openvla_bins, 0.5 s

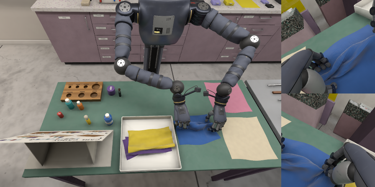R 250 169 835, 23 65 72, 5 74 -68, 0, tips 12 46 122, 21 53 126, 4 56 126, -13 47 121, -28 49 109. L 400 181 888, -21 63 75, -4 -77 63, 42, tips 16 -23 124, 21 -79 125, 4 -81 125, -13 -82 122, -28 -85 110. Base. Camera 826, 3 -59 -80

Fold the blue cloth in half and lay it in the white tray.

128 128 128 128 128 128 0 128 128 128 128 128 128 128 128 128 128 128 128 128 128 128 128 128 127 127 128 128 168 128 137 128 128 124 128 128 125 128 128 125 128 128 126 128 128 128 128
